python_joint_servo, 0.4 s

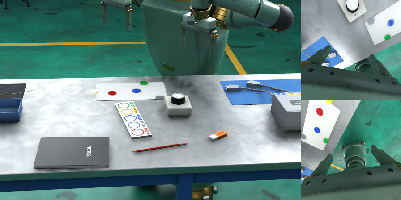R joints 139 19 -93 99 -97 114 -137, 462 -39 200, 0 0 -100, 0 -100 0, 110. L joints 141 68 -96 121 164 -133 105, 424 310 179, 0 0 -100, 0 -100 0, 110. Torso joints 166. Camera 1820 1204 839, -70 -55 -46, -63 78 3
right.servo_j([2.423, 0.336, -1.621, 1.732, -1.689, 1.981, -2.398])
right.gripper.move(0.110)
left.servo_j([2.469, 1.191, -1.672, 2.112, 2.860, -2.327, 1.830])
left.gripper.move(0.110)
torso.move(0.166)

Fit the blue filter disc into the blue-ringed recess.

right.servo_j([2.424, 0.336, -1.621, 1.731, -1.688, 1.982, -2.400])
left.servo_j([2.441, 1.159, -1.649, 2.104, 2.819, -2.287, 1.807])
left.gripper.move(0.088)
